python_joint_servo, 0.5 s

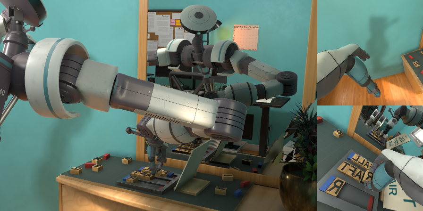R joints 72 73 -70 124 30 -65 75, 616 -346 80, 0 -1 -100, 98 -21 0, 23, tips 22 27 153, 23 87 155, 9 55 79. L joints 98 57 -41 114 65 -99 43, 703 304 484, 0 0 -100, -100 0 0, 119, tips 22 14 152, 30 -130 154, 6 -130 154. Torso joints 447. Camera -969 -748 649, 95 24 -17, 25 -97 3
right.servo_j([1.264, 1.266, -1.230, 2.163, 0.522, -1.135, 1.316])
right.gripper.move(0.023)
right.move_thumb(0.022, 0.027, 0.153)
right.move_index(0.023, 0.087, 0.155)
right.move_middle(0.009, 0.055, 0.079)
left.servo_j([1.712, 0.993, -0.721, 1.989, 1.133, -1.729, 0.746])
left.gripper.move(0.119)
left.move_thumb(0.022, 0.014, 0.152)
left.move_index(0.030, -0.130, 0.154)
left.move_middle(0.006, -0.130, 0.154)
torso.move(0.447)

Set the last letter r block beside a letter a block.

right.servo_j([1.232, 1.241, -1.238, 2.141, 0.465, -1.135, 1.353])
right.gripper.move(0.008)
right.move_thumb(0.023, 0.045, 0.149)
right.move_index(0.025, 0.070, 0.151)
left.servo_j([1.713, 0.994, -0.721, 1.990, 1.134, -1.730, 0.747])
